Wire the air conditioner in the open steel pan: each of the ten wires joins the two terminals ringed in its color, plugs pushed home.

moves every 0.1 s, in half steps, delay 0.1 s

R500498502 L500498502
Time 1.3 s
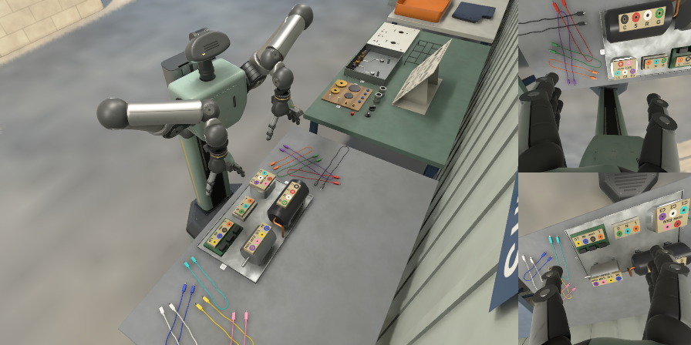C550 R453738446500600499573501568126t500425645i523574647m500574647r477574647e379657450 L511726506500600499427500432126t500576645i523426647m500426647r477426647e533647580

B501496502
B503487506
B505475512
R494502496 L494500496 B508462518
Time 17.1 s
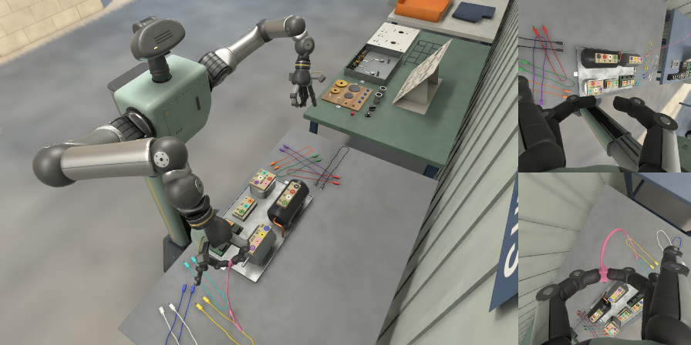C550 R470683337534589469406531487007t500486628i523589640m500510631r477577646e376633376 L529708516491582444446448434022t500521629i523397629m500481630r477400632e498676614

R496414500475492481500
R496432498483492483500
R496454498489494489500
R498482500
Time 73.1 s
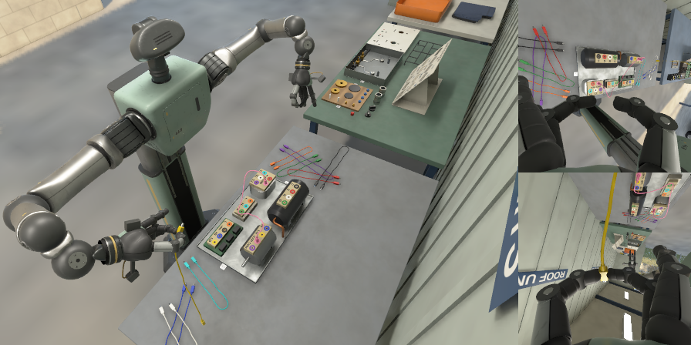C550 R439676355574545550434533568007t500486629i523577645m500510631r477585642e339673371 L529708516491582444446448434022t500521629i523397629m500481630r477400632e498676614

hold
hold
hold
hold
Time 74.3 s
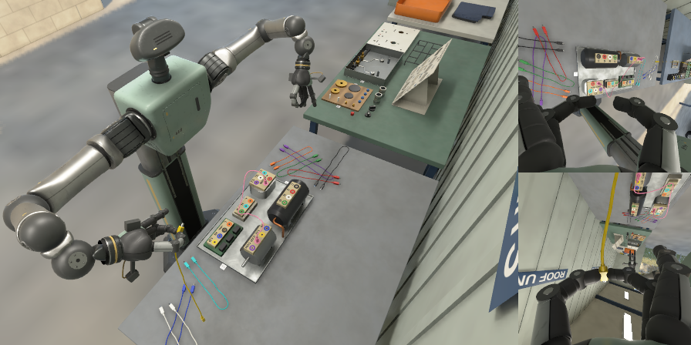C550 R439676355574545550434533568007t500486629i523577645m500510631r477586642e339673371 L529708516491582444446448434022t500521629i523397629m500481630r477400632e498676614

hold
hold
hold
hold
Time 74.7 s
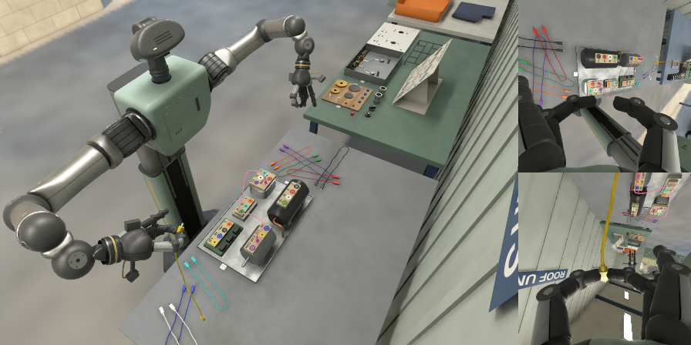C550 R439676355574545550434533568007t500486629i523577645m500510631r477586642e339673371 L529708516491582444446448434022t500521629i523397629m500481630r477400632e498676614

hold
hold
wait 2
R516494503506504502500
R534490504512508505500e508488498
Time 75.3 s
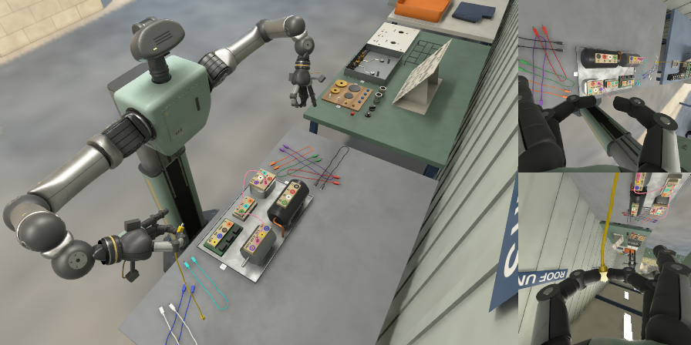C550 R440676355574544550435531569007t500486629i523577645m500510631r477586642e339672371 L529708516491582444446448434022t500521629i523397629m500481630r477400632e498676614

R542488506516510505500
R540488504516510505500
R538494504518512505500i500501500m500488493
R542494504522514505500t500506497m500489494
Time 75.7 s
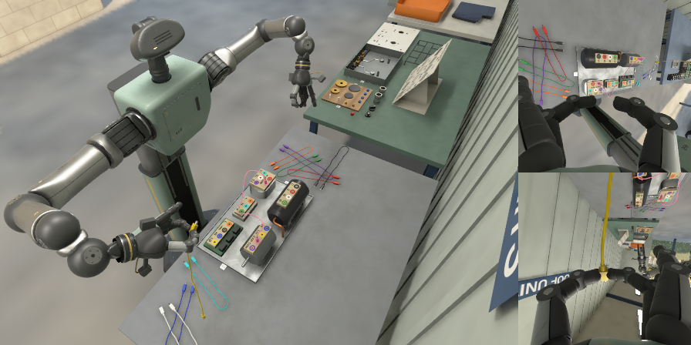C550 R449674356576542550438521576007t500486629i523577645m500510631r477586642e341671370 L529708516491582444446448434022t500521629i523397629m500481630r477400632e498676614

R556496505529518508500m500488493
R574494504535522512500i500499500m500489494
R582494505541524514500t500507496i500500499m500487492
R584494505543526516500t500509495m500485491
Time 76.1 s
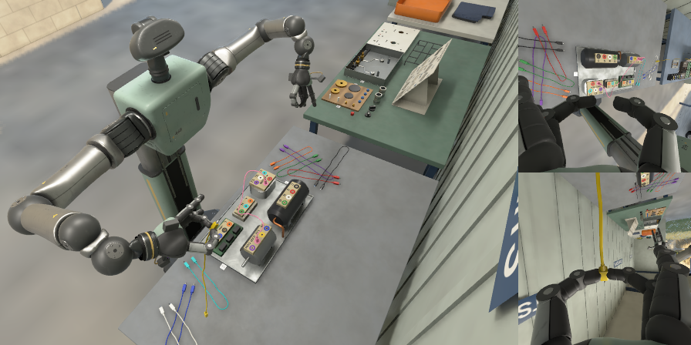C550 R465673356580536548451494587007t500486629i523577645m500510631r477586642e346670368 L529708516491582444446448434022t500521629i523397629m500481630r477400632e498676614

R582498503545526517500t500510494i500501500m500483489
R578502504545526519500t500511493m500481487
R580508503545528523500t500512492m500480486
R580510505546528525500t500513492i500499500m500479485e555484489
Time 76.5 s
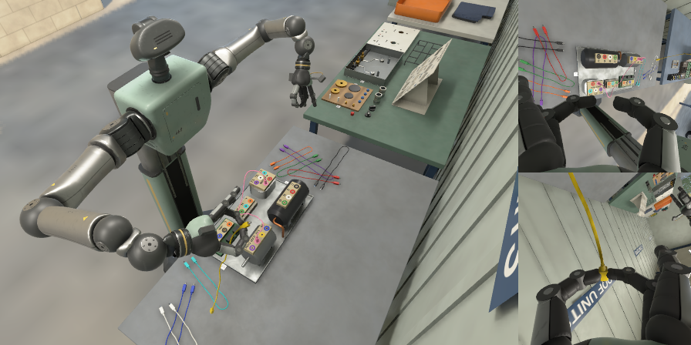C550 R481674357583534544469463587006t500486628i523579645m500510631r477586642e353670366 L529708516491582444446448434022t500521629i523397629m500481630r477400632e498676614

R584512505546528529500e565482488
R582514503544528532500
R586518505544530532500
R586518505540530532500
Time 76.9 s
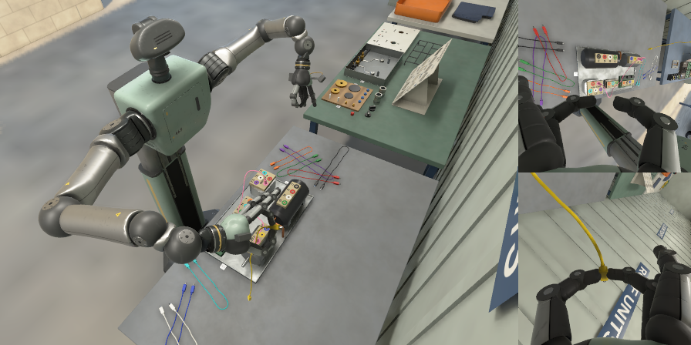C550 R500677357583539539499431573006t500486628i523577645m500510631r477586642e367667364 L529708516491582444446448434022t500521629i523397629m500481630r477400632e498676614

R580516505536528530500
R574516506534528528500
R568520504532526526500
R562524504529524524500t500510494i500499500m500483489
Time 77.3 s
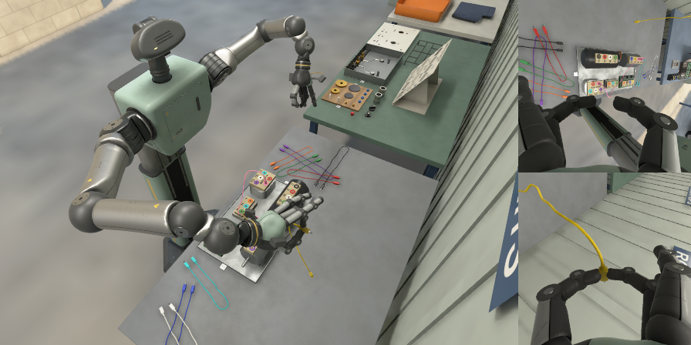C550 R517681358581548533529418549006t500486628i523577645m500510631r477586642e386663364 L529708516491582444446448434022t500521629i523397629m500481630r477400632e498676614

R552528507527524522500t500508495m500486491
R539532510525526521500t500507496i500499501m500488492r500502499
R525534513525526517500t500506497m500489494
R513532511523524513500
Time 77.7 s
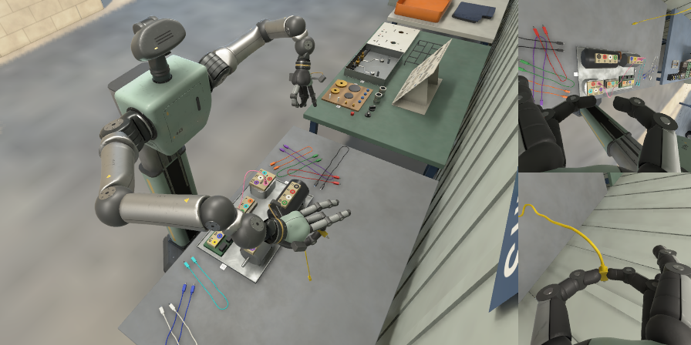C550 R529689360578556528551417522007t500486628i523577646m500510631r477587641e402664367 L529708516491582444446448434022t500521629i523397629m500481630r477400632e498676614

R504520508512514507500i500501500e508504502
Rr500501499
R496496502500500500500
R496498500
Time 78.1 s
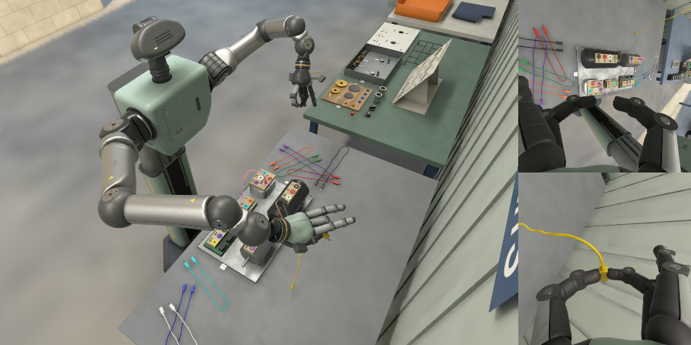C550 R530692361578557526556418514007t500486629i523578645m500510631r477588641e402664367 L529708516491582444446448434022t500521629i523397629m500481630r477400632e498676614

Rr500498501
R494506504506504502500r500496502
R491524513516512505500
R477540521525516511500r500496502
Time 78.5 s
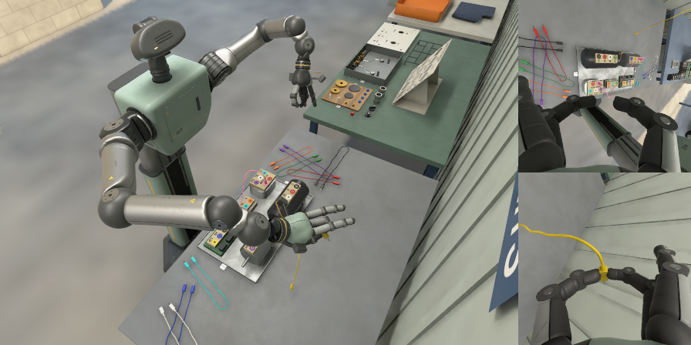C550 R530693362578557526557418509007t500486629i523578645m500510631r477586642e402665367 L529708516491582444446448434022t500521629i523397629m500481630r477400632e498676614

R460548530531518514500r500496502
R448552537535516516500
R444554541535514520500r500496502
R446554545535512522500
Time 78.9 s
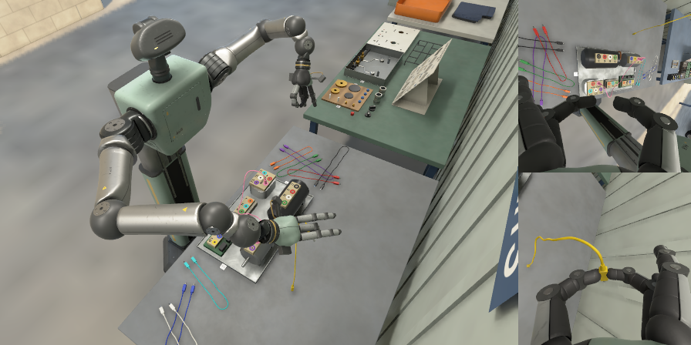C550 R520706369574560531566428480007t500486629i523578645m500510631r477581644e393674364 L529708516491582444446448434022t500521629i523397629m500481630r477400632e498676614

R449554549538512526500
R449556553540510530500
R447556557542508536500r500499500e494512498
R445558561540506540500m500488493e502508500
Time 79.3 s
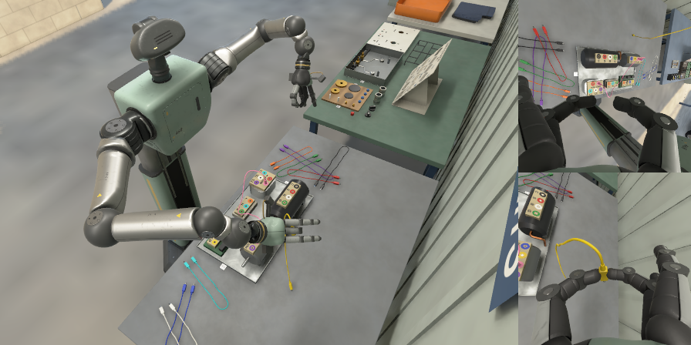C550 R510717379565564541576449459007t500486629i523578645m500510631r477579645e389679363 L529708516491582444446448434022t500521629i523397629m500481630r477400632e498676614

R450554563536504542500r500499500e516514503
R456560567534500538500m500489494r500499500
R464566568533496522500
R468570570535496510500
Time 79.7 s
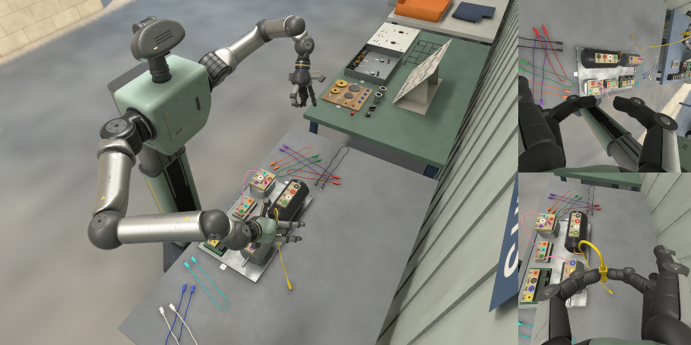C550 R499732395547565560584487448007t500486629i523578645m500510631r477577645e390685363 L529708516491582444446448434022t500521629i523397629m500481630r477400632e498676614

R470570564532496506500m500488493
R473568556528494506500m500489494
R479572551525494509500
R483576547520496505500e505544510
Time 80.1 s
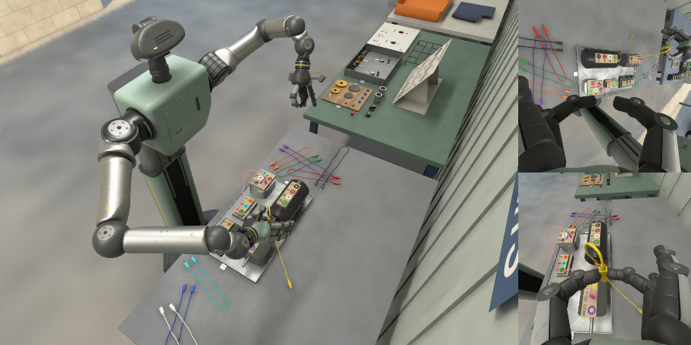C550 R494747408541553574586504450007t500486629i523578645m500510631r477577645e388697364 L529708516491582444446448434022t500521629i523397629m500481630r477400632e498676614

R482576543518498493500e490546509
R482566537515500483500e478548509
R482554531513500481500m500488493e481550511
R485546525511500481500m500489494
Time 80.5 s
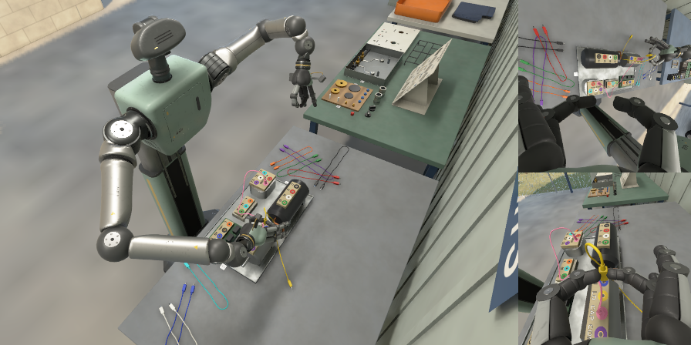C550 R491761416543542580587503451007t500486629i523578645m500510631r477577645e386705365 L529708516491582444446448434022t500521629i523397629m500481630r477400632e498676614

R491544517511500483500
R495544510509500487500
R496536504
R498522500
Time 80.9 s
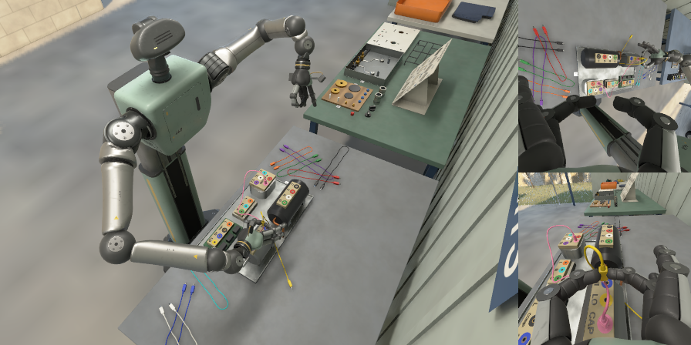C550 R490771420546532583588498452007t500486629i523578645m500510631r477577645e384714369 L529708516491582444446448434022t500521629i523397629m500481630r477400632e498676614

R498510500
hold
hold
hold
hold
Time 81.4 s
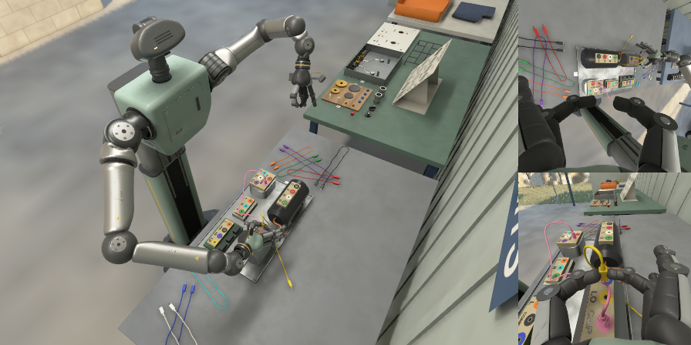C550 R490772420546532583588498452007t500486629i523578645m500510631r477577645e384715369 L529708516491582444446448434022t500521629i523397629m500481630r477400632e498676614

hold
R498496498
R496496498500500498500
hold
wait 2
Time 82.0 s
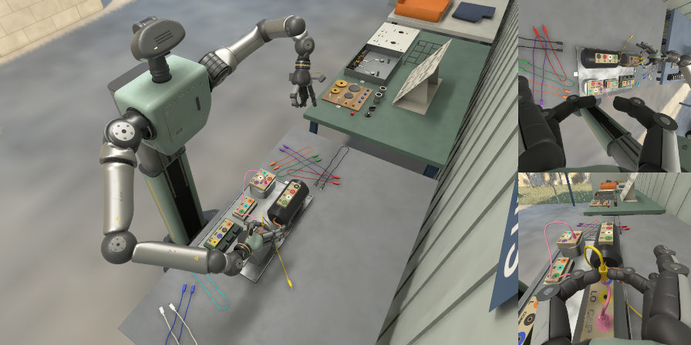C550 R490772419547531583588497452007t500486629i523578645m500510631r477577645e384715369 L529708516491582444446448434022t500521629i523397629m500481630r477400632e498676614

R492504492494500504500
R483508487488500509500
R483508487488500507500
R490506493494500504500
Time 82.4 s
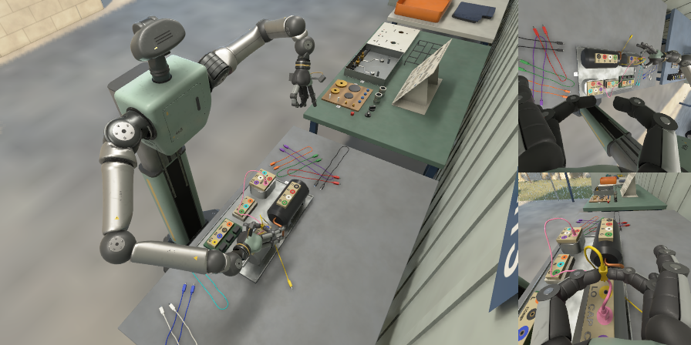C550 R488773418546536581588498452007t500486629i523578645m500510631r477577645e383713368 L529708516491582444446448434022t500521629i523397629m500481630r477400632e498676614

R494510496498500502500
R496514500
R498514502
R498510500
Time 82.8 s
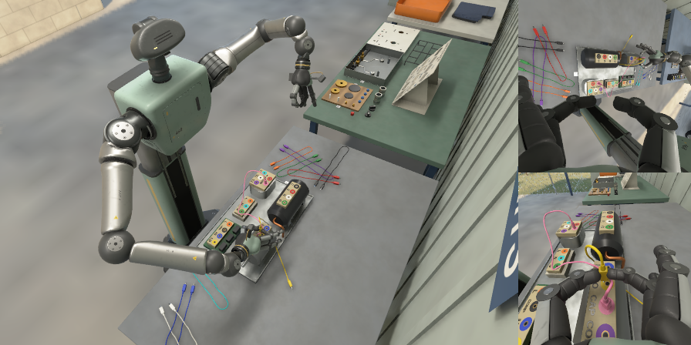C550 R487776417545539580588498452007t500486629i523578645m500510631r477577645e383713368 L529708516491582444446448434022t500521629i523397629m500481630r477400632e498676614

R498508498
R496504500
hold
R498500500
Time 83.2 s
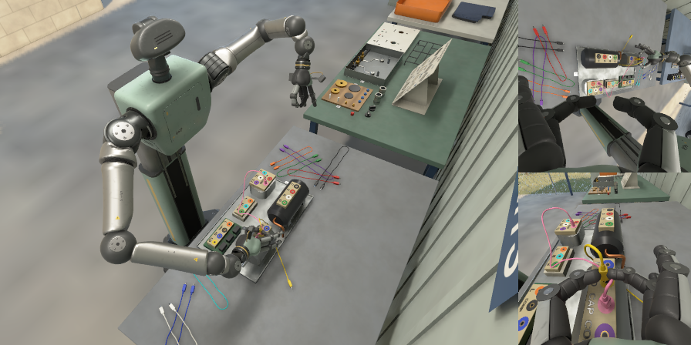C550 R487778417545539580588498452007t500486629i523578645m500510631r477577645e384714368 L529708516491582444446448434022t500521629i523397629m500481630r477400632e498676614

hold
hold
R498496502
R498494502
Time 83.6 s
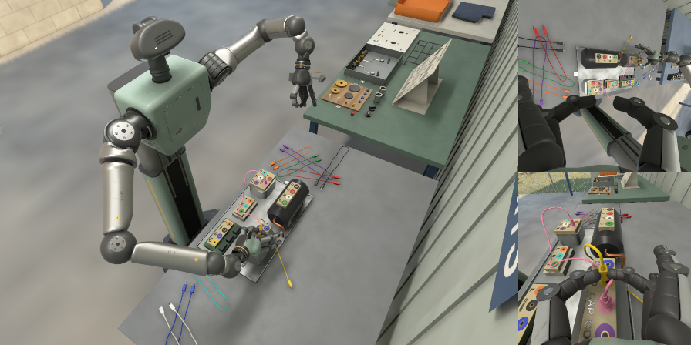C550 R487778417545539580588498452007t500486629i523578645m500510631r477577645e384714368 L529708516491582444446448434022t500521629i523397629m500481630r477400632e498676614

R498496502
R500500500
R506500496
R509500489
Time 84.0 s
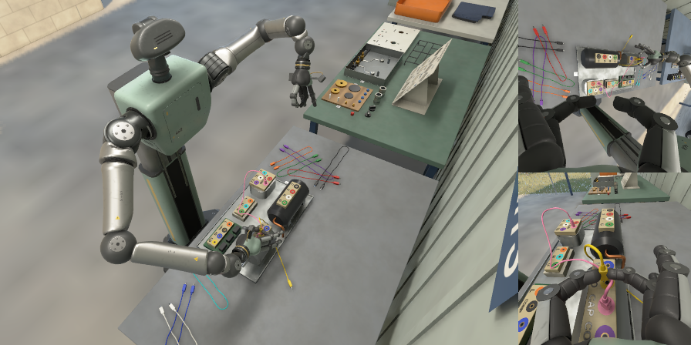C550 R488778416545539580588498452007t500486629i523578645m500510631r477577645e384714368 L529708516491582444446448434022t500521629i523397629m500481630r477400632e498676614

R513498487
R513498489
R508498494
R500498498
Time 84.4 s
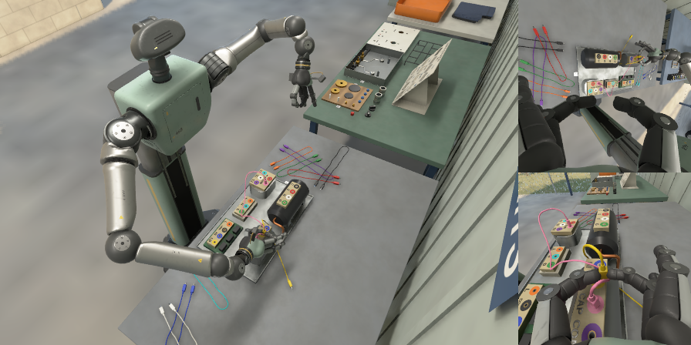C550 R491778414545539580588498452007t500486629i523578645m500510631r477577645e387714369 L529708516491582444446448434022t500521629i523397629m500481630r477400632e498676614

R492492504
R490486509
R493480518
R496476528
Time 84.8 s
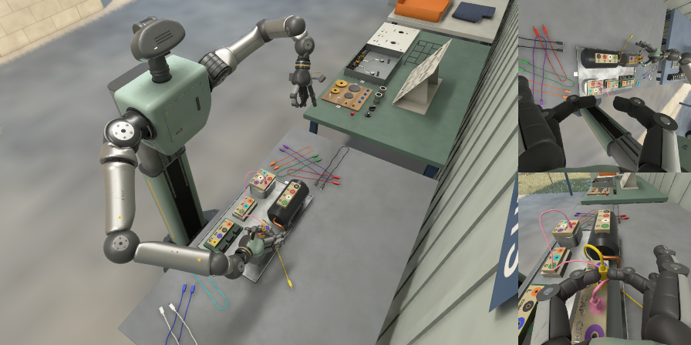C550 R490776415545539580588498452007t500486629i523578645m500510631r477577645e386714368 L529708516491582444446448434022t500521629i523397629m500481630r477400632e498676614

R497484522
hold
hold
hold
hold
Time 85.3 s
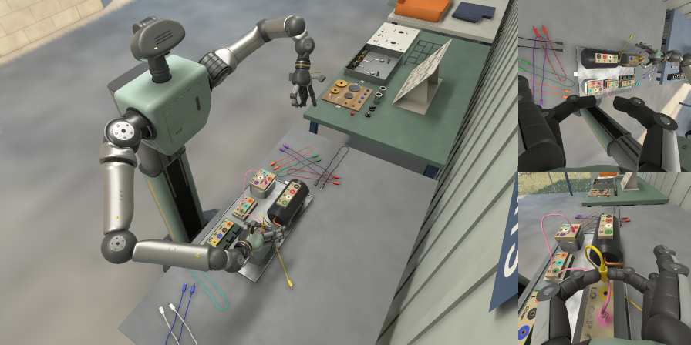C550 R490773419545539580588498452007t500486629i523578645m500510631r477577645e385713368 L529708516491582444446448434022t500521629i523397629m500481630r477400632e498676614

R492502494502500498500t500509495i500501499m500484490r500501500e498494498
R485504489504500496500t500511494m500482488
R485504489504500496500
R490504493504500498500i500499500
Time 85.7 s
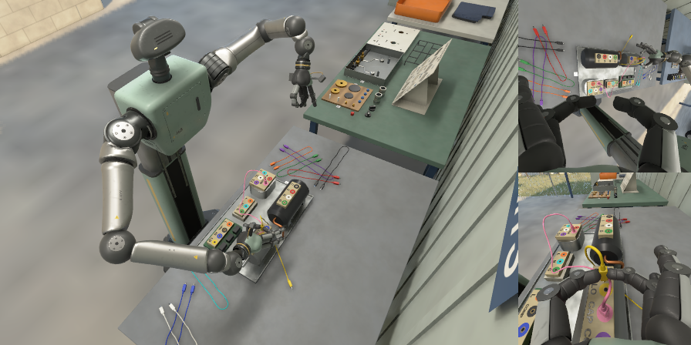C550 R488774417546537581587497452006t500486629i523578645m500510631r477579645e383713368 L529708516491582444446448434022t500521629i523397629m500481630r477400632e498676614

R494508496i500499500r500499500
R498512500
R498512500
R498510500
